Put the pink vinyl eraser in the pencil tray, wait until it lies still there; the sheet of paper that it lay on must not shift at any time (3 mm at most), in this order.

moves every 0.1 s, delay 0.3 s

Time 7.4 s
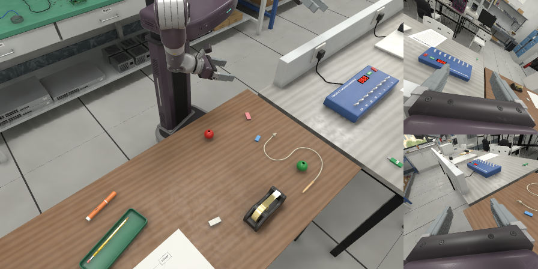C549 R529675483588538527528503404087e480590438 L626638540559533426432471432094e563556584

R522538475496505512493
R520533480496504510500
R517526485497503508500
R512518490498502505500
R508511495
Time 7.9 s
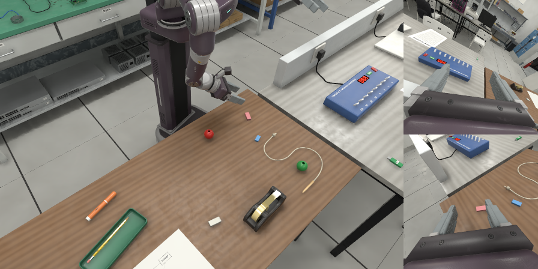C549 R541696468580558517520502402066e501596441 L626638540559533426432471432094e563556584

hold
R500500500499501500500
hold
hold
hold
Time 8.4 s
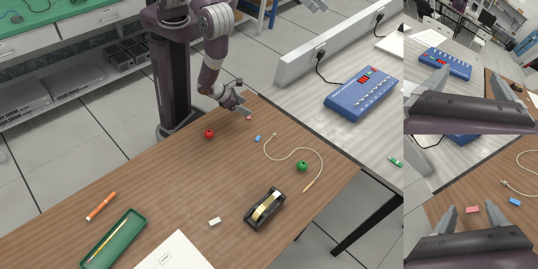C549 R548705463575564514518501402066e509600444 L626638540559533426432471432094e563556584

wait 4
R502503501500500500497
R505508502
R509513503500499499500
R510516504
R508516503
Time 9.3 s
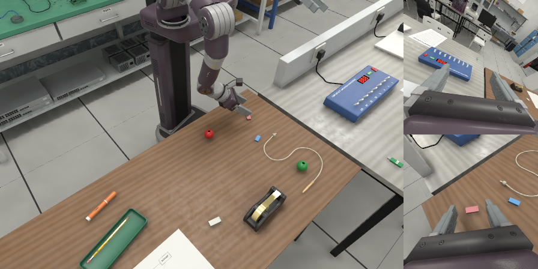C549 R548706463576564513517500401063e510601444 L626638540559533426432471433094e563556584

R505514502500500499500
R503512501
R501510500
R499506501
R499503500
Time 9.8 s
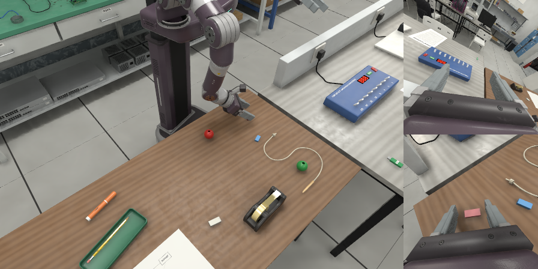C549 R553714464576563514518500402063e514610446 L626638540559533426432471433094e563556584

hold
hold
R499500501500500500471
hold
hold
